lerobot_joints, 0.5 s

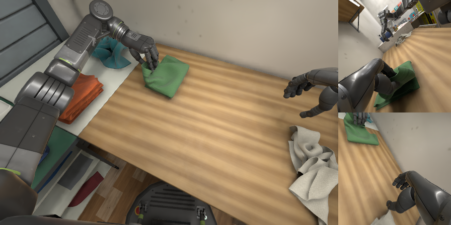R joints 122 90 -97 135 -98 69 -148, 392 -310 931, 0 0 -100, 96 26 0, 48, tips 15 15 124, 21 78 125, 4 78 125, -13 79 121, -27 81 109. L joints 77 24 -47 52 112 -98 -81, 569 116 867, -12 -34 -93, 29 89 -36, 0, tips 15 -36 124, 22 -52 126, 4 -50 127, -13 -47 121, -28 -49 109. Torso joints 189. Base. Head 5 50. Camera 144 5 1255, 51 6 -86, 8 -100 -1
{"right_j1.pos": 121.8, "right_j2.pos": 90.0, "right_j3.pos": -97.4, "right_j4.pos": 134.8, "right_j5.pos": -97.8, "right_j6.pos": 69.0, "right_j7.pos": -147.7, "right_grip.pos": 50, "right_thumb_x.pos": 15.4, "right_thumb_y.pos": 15.3, "right_thumb_z.pos": 124.3, "right_index_x.pos": 21.0, "right_index_y.pos": 78.3, "right_index_z.pos": 125.4, "right_middle_x.pos": 3.9, "right_middle_y.pos": 78.5, "right_middle_z.pos": 125.1, "right_ring_x.pos": -12.6, "right_ring_y.pos": 79.0, "right_ring_z.pos": 121.5, "right_little_x.pos": -27.4, "right_little_y.pos": 80.9, "right_little_z.pos": 109.0, "left_j1.pos": 77.3, "left_j2.pos": 23.7, "left_j3.pos": -46.9, "left_j4.pos": 51.8, "left_j5.pos": 111.9, "left_j6.pos": -97.7, "left_j7.pos": -80.6, "left_grip.pos": 0, "left_thumb_x.pos": 14.8, "left_thumb_y.pos": -36.1, "left_thumb_z.pos": 123.9, "left_index_x.pos": 21.7, "left_index_y.pos": -51.5, "left_index_z.pos": 126.0, "left_middle_x.pos": 3.9, "left_middle_y.pos": -50.3, "left_middle_z.pos": 127.3, "left_ring_x.pos": -13.0, "left_ring_y.pos": -46.9, "left_ring_z.pos": 121.3, "left_little_x.pos": -28.1, "left_little_y.pos": -49.2, "left_little_z.pos": 109.4, "t1.pos": 188.5, "forward.pos": 0.0, "left.pos": 0.0, "turn_left.pos": 0.0, "pan.pos": 4.9, "tilt.pos": 50.1}

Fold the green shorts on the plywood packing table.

{"right_j1.pos": 121.8, "right_j2.pos": 90.0, "right_j3.pos": -97.4, "right_j4.pos": 134.8, "right_j5.pos": -97.8, "right_j6.pos": 69.0, "right_j7.pos": -147.7, "right_grip.pos": 50, "right_thumb_x.pos": 15.1, "right_thumb_y.pos": 15.1, "right_thumb_z.pos": 124.9, "right_index_x.pos": 21.0, "right_index_y.pos": 78.1, "right_index_z.pos": 125.4, "right_middle_x.pos": 3.7, "right_middle_y.pos": 79.3, "right_middle_z.pos": 125.3, "right_ring_x.pos": -12.6, "right_ring_y.pos": 79.0, "right_ring_z.pos": 121.4, "right_little_x.pos": -27.8, "right_little_y.pos": 80.7, "right_little_z.pos": 109.6, "left_j1.pos": 75.8, "left_j2.pos": 22.7, "left_j3.pos": -45.7, "left_j4.pos": 43.9, "left_j5.pos": 112.6, "left_j6.pos": -100.0, "left_j7.pos": -88.6, "left_grip.pos": 0, "left_thumb_x.pos": 21.2, "left_thumb_y.pos": -79.4, "left_thumb_z.pos": 98.9, "left_index_x.pos": 17.8, "left_index_y.pos": -23.0, "left_index_z.pos": 110.9, "left_middle_x.pos": 5.3, "left_middle_y.pos": -34.0, "left_middle_z.pos": 117.8, "left_ring_x.pos": -12.9, "left_ring_y.pos": -47.4, "left_ring_z.pos": 121.2, "left_little_x.pos": -27.6, "left_little_y.pos": -49.9, "left_little_z.pos": 109.4, "t1.pos": 188.5, "forward.pos": 0.1, "left.pos": 0.2, "turn_left.pos": 0.0, "pan.pos": 5.0, "tilt.pos": 50.0}
